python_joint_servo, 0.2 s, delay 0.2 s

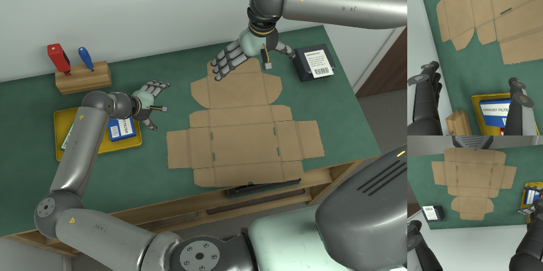R joints 129 3 -121 81 -69 43 76, 560 -5 1220, 0 0 -100, 0 100 0, 126, tips 0 -102 125, 23 101 129, 0 101 129, -23 101 129. L joints 56 55 -63 85 -55 -2 81, 644 267 964, 37 -44 -82, -77 35 -53, 126, tips 0 76 145, 23 -74 147, 0 -74 147, -23 -74 147. Torso joints 845. Base. Camera 48 245 2004, 40 -9 -91, -22 -98 0
right.servo_j([2.252, 0.046, -2.104, 1.418, -1.196, 0.743, 1.328])
right.gripper.move(0.126)
right.move_thumb(0.000, -0.102, 0.125)
right.move_index(0.023, 0.101, 0.129)
right.move_middle(0.000, 0.101, 0.129)
right.move_ring(-0.023, 0.101, 0.129)
left.servo_j([0.975, 0.955, -1.099, 1.488, -0.959, -0.037, 1.411])
left.gripper.move(0.126)
left.move_thumb(0.000, 0.076, 0.145)
left.move_index(0.023, -0.074, 0.147)
left.move_middle(0.000, -0.074, 0.147)
left.move_ring(-0.023, -0.074, 0.147)
torso.move(0.845)
base.move(0.000, 0.000, 0.000)

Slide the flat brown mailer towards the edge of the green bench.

right.move_index(0.023, 0.102, 0.128)
right.move_middle(0.000, 0.102, 0.128)
right.move_ring(-0.023, 0.102, 0.128)
left.servo_j([1.062, 0.851, -1.212, 1.447, -0.939, -0.090, 1.685])
